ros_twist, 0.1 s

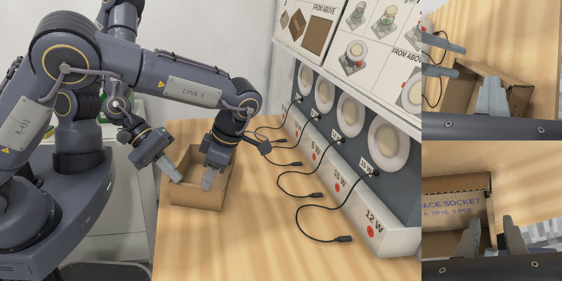R 487 -51 94, -31 4 -95, -14 -99 0, 29. L 406 -30 85, 68 -35 -64, -72 -14 -68, 0. Base. Camera 538 -608 517, -7 87 -49, 100 7 -1

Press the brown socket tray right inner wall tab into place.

right_twist: {linear: {x: -0.013, y: 0.000, z: -0.130}, angular: {x: -0.19, y: 0.05, z: 0.00}}
right_gripper: {position: 0.029}
left_twist: {linear: {x: 0.000, y: 0.000, z: 0.000}, angular: {x: 0.00, y: 0.00, z: 0.00}}
left_gripper: {position: 0.000}
cmd_vel: {linear: {x: 0.000, y: 0.000}, angular: {z: 0.00}}
